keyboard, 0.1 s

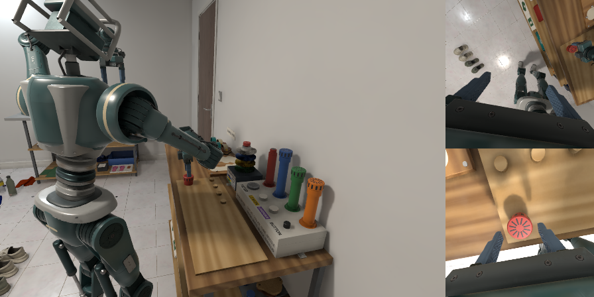R -157 504 1082, 6 100 2, 28 0 -96, 69. L -524 80 1142, 0 100 0, 90 0 -44, 110. Base. Camera 583, 2 32 95, 100 -5 0

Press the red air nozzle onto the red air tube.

R> d1 f8
